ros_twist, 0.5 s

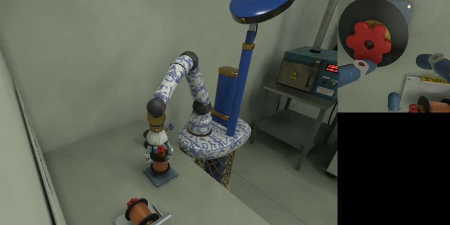R 489 152 164, -1 0 -100, 35 94 0, 61, tips 0 -33 145, 36 21 147, -36 21 147. Base. Camera 887 740 796, -53 -69 -49, -80 61 2

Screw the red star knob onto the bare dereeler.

twist: {linear: {x: -0.063, y: -0.027, z: 0.001}, angular: {x: 0.01, y: 0.01, z: 0.21}}
gripper: {position: 0.069}
thumb: {thumb_x: 0.000, thumb_y: -0.010, thumb_z: 0.001}
index: {index_x: 0.000, index_y: 0.000, index_z: 0.000}
middle: {middle_x: 0.000, middle_y: 0.000, middle_z: 0.000}
cmd_vel: {linear: {x: 0.000, y: -0.001}, angular: {z: -0.001}}
